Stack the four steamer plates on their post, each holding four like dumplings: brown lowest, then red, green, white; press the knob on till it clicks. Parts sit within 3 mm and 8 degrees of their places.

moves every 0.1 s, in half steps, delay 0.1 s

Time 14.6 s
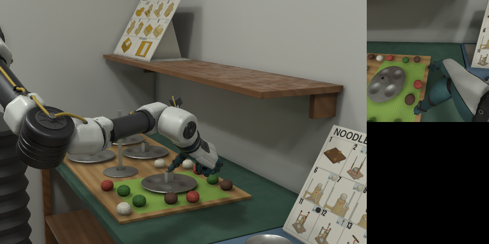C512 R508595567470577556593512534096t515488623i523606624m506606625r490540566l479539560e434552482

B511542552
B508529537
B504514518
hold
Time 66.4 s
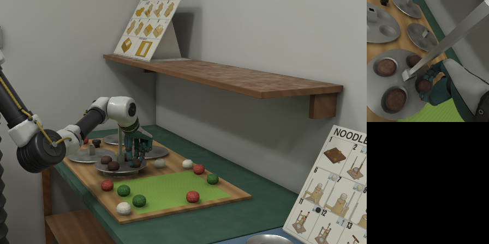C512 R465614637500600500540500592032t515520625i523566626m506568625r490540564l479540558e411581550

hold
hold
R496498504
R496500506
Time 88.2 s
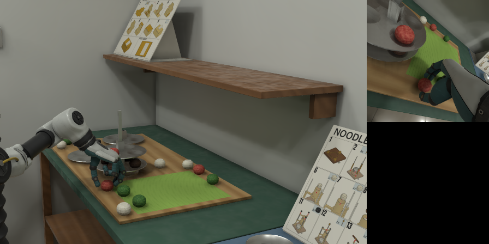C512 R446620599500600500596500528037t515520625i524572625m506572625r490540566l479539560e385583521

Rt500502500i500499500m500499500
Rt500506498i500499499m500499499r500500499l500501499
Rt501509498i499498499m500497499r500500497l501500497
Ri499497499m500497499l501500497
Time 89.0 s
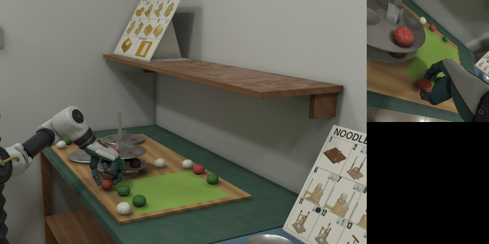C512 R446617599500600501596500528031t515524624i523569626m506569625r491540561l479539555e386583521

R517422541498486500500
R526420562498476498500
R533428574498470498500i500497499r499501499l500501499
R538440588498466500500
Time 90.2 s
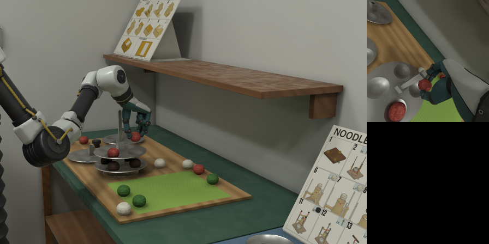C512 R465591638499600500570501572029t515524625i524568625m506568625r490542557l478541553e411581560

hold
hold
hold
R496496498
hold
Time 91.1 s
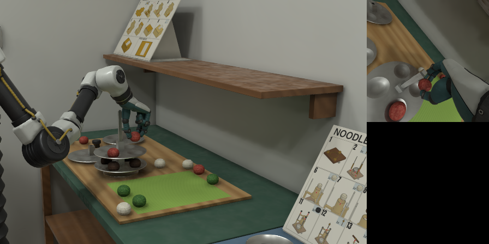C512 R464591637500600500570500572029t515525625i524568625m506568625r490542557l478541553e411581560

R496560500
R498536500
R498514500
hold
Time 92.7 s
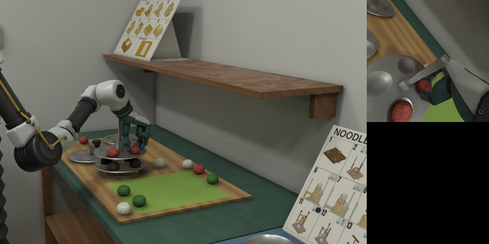C512 R464601637500600500569500572036t515521625i524571625m506572625r490542557l478541553e406583558

R532456504496498496500r500499506
R565468506489494493500l500500503
R589488508487492489500r500499505l500500502
R599506509487492487500r500500502
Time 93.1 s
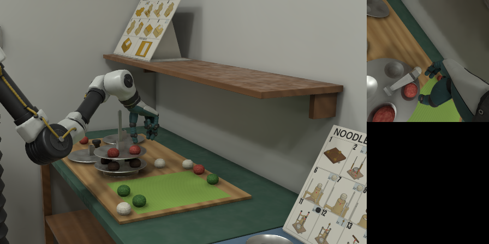C512 R474594638504600496567501574052t515513625i524580625m506580625r490541563l478540557e413579561

R601520507487492487500r500500502l501500501
R601524505487490485500l501500501
R595530506487490481500
R591536506489490479500l500499501
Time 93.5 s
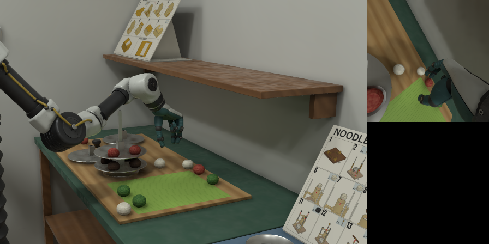C512 R496599639513598487562502578053t515513625i524580625m506580625r490541566l479540558e421573570

R580540505489490479500
R574538503489490479500
R558532502491492481500
R540522501495494484500
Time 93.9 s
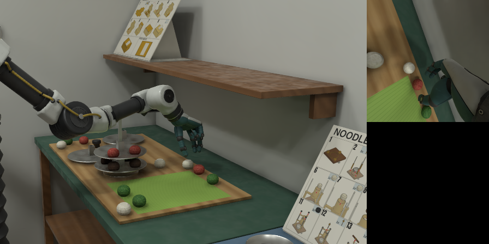C512 R513607639527594479557502582053t515513625i524580625m506580625r490541566l478539559e424567579

R520512501
hold
R498496498500500498500
R496496498
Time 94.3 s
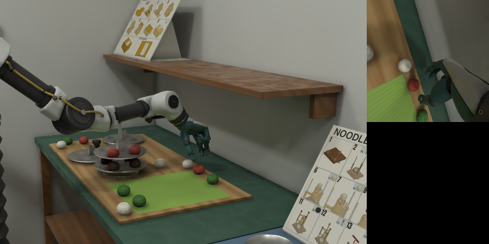C512 R518609639532592479556500583053t515513625i524580625m506580625r490541566l478539559e425564583

R496500500t500505500i500495500m500495500
R496522500
R496544498t500505500i500495500m500495500
R496548496t500505500i500495500m500495500
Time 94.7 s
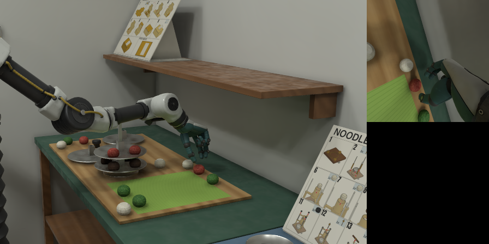C512 R518613639532592478556500583044t515517625i524575625m506576625r490541566l478539559e424565584

R498532498t500505500i500495500m500495500
R498514498t500505500i500495500m500495500
Rt500505500i500495500m500495500
R496496498t500501500i499500500m500495500
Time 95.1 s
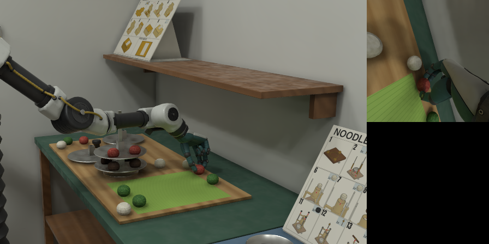C512 R518619639532592478556500583033t515522625i524570625m506570625r490541566l478539559e424564585

Rm500495500
Rt501506498i500497499m500499499
Rt501510498i500495499m500498498r500500497l501500498
Rt501508499i500497500m500499499
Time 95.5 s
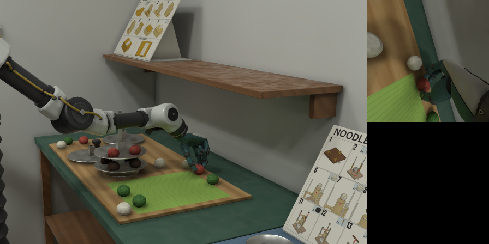C512 R518619639532592478556500583031t515523624i524569625m506568626r490541566l478539559e423565585

R496492500m500498499r500500497l501500497
R496474500r500500497
R494452498i499496499m500497499l500501498
R482434499500506500500r500501498
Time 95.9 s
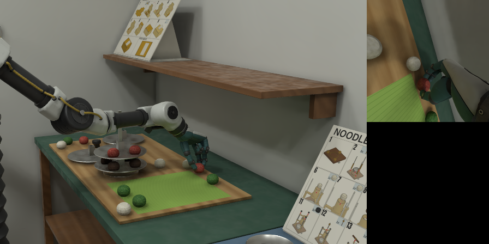C512 R518617639532592478556500583030t515524625i524570626m506568625r490540562l479539556e423565585

R462426499502512504500r500501498l500501499
R438424502502516506500l500501499
R422426501502520506500t500507498m500497499r500501498l500501498
R408434506504526506500t500508498i500495499m500496499
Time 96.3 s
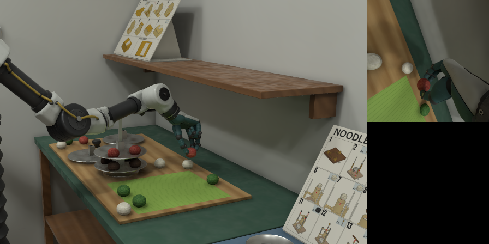C512 R509603639528593477563500578029t515524625i523569625m506568625r490541560l478541554e422569580

R402442510504530506500r500501498
R399456521500532504500l500500499
R396468533498534500500
R396482539496534498500
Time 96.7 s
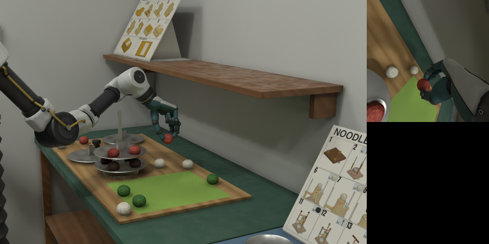C512 R489592642521594474578500563028t515525624i524568625m507567625r490542558l478541553e413574583

R398488541496536498500
R396492541494536496500
R396492539494536496500
R408494532494532496500
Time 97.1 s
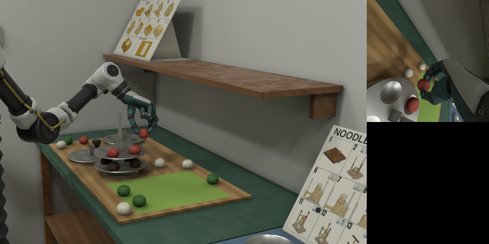C512 R468591651515593467591500542028t515525624i524568625m507567625r490542558l478541552e396576597

R427494523496524498500
R459496511498514500500
R484496501
hold
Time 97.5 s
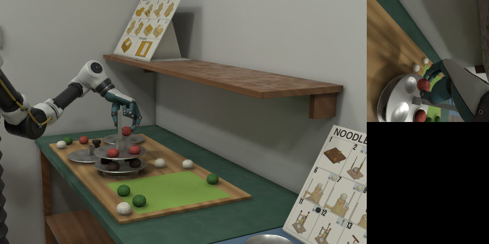C512 R456590655511592463596500527028t515525624i524568625m507567625r490542558l478541552e385574606

hold
hold
hold
R496530502
R496560502
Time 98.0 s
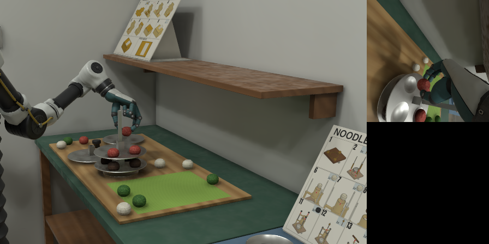C512 R456590655510592463596500527028t515525624i524568625m507567625r490542558l478541552e385574606

R498560498
R498534498
R498516498
hold
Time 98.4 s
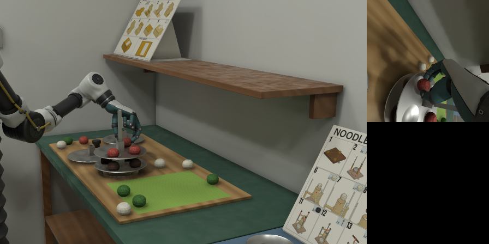C512 R456601655510592462596500527028t515525624i524568625m507567625r490542558l478541552e383576603

R498496500
hold
Rt501505499i499497499m500498499
Rt500502500i500499500m500499500
R498494500t500499500i500501500m500501500
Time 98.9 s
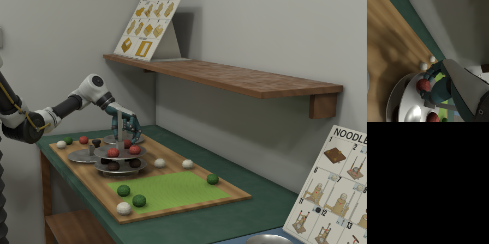C512 R456602655510592463596500527028t515525624i523568625m507567625r490542558l478541552e383576603

R498492500t500497500i500503500m500503500
R498488500t500495500i500505500m500505500
R496472498t500490500i500511500m500512500r500498503l501498502
R496458502500498500500r500498504l501498503
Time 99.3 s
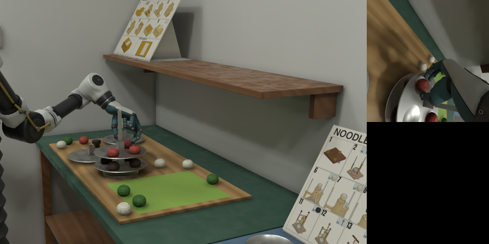C512 R456601656510592463596500527037t515520624i524572625m507571625r490542558l478541552e384576603

R498460526500488500500r500497504l501498503
R501478552500478500500r500498503l500500505
R503500570500472498500r500500502l500501503
R501518574500468498500r500500502l500500503
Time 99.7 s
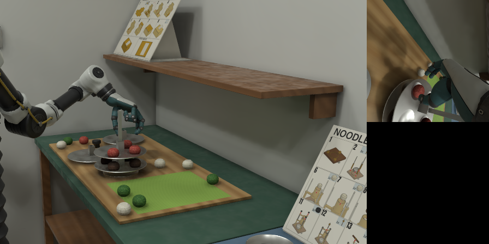C512 R457595663514592464593500537052t515513624i524580625m507580625r491539563l479539557e384573607

R499528574500466500500
R501528572500466500500r500500502
R501528572502468500500
R501528572502468500500r500501501
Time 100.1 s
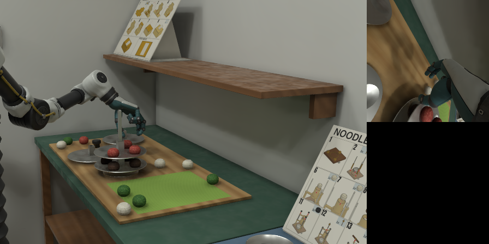C512 R458601678523592467582501558052t515513624i524580625m507580625r491539565l479539559e386568612

R500524562502472500500
R499518546502478500500
R500510524502486500500
R498502506
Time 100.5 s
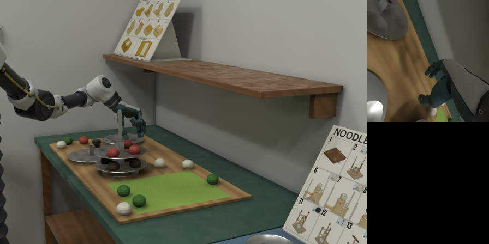C512 R459606690528592472570501572052t515513624i524580625m507580625r491540566l479539559e388562617

hold
hold
hold
B500500501
B500498508
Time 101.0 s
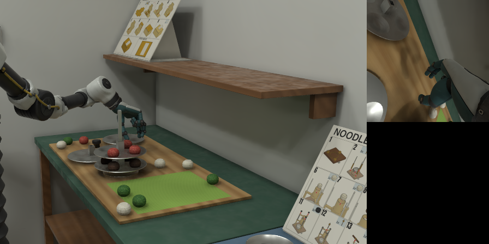C512 R459606691528592473569500572052t515513624i524580625m507580625r491540566l479539559e389562617

B500495520
B500491536
B499487549
B499484561
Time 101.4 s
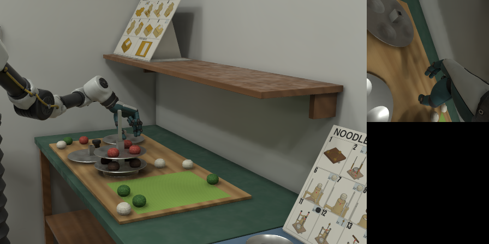C512 R454606697530592475565500576052t515513624i524580625m507580625r491540566l479539559e388562619

B500482569
B500480574
B500480576
B500481575
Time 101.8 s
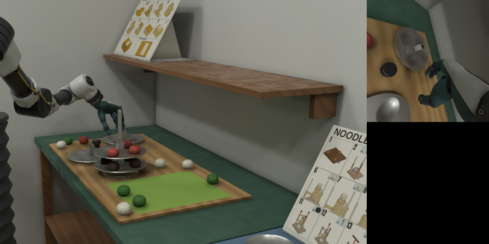C512 R435606715534592481550500587052t515513624i524580625m507580625r491540566l479539559e385562627

B500483569
B500484562
B500486552
B500490539
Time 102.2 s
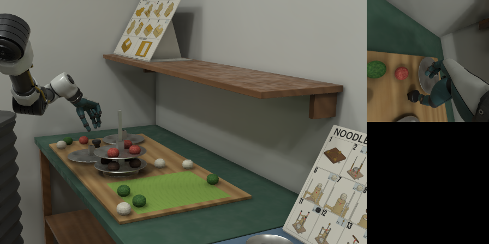C512 R411606731537592488531500595052t515513624i524580625m507580625r491540566l479539559e379562634

B499494523
hold
hold
hold
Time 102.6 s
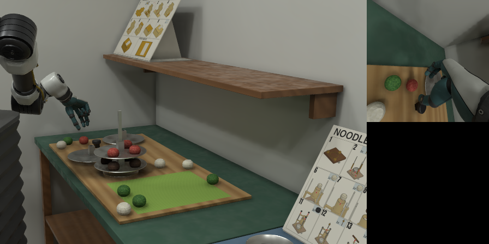C512 R401606735538592491523500597052t515513624i524580625m507580625r491540566l479539559e377562636

hold
hold
hold
hold
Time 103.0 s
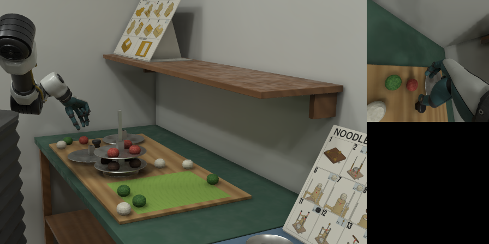C512 R401606735538592491524500597052t515513624i524580625m507580625r491540566l479539559e377562636

hold
hold
R502534498t500505500i500495500m500495500
R506566498
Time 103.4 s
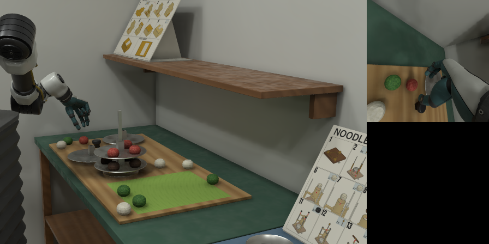C512 R401606735538592491524500597052t515513624i524580625m507580625r491540566l479539559e377562636

R506568498t500505500i500495500m500495500
R500540500t500504500i500495500m500495500
R496516498t500504500i500495500m500495500
Rt500504500i500495500m500495500
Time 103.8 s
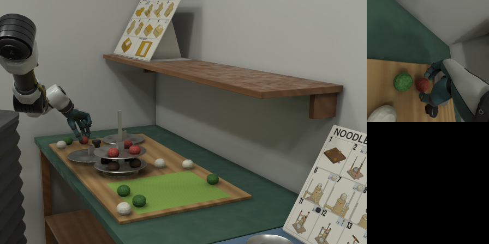C512 R403619735538592490524500597039t515519624i524573625m507573625r491540566l479539559e379561637

Rt500504500i500495500m500495500
Rt500504500i500495500m500495500
Rt500499500i500501500m500495500
Rt500503500i500499500m500499500
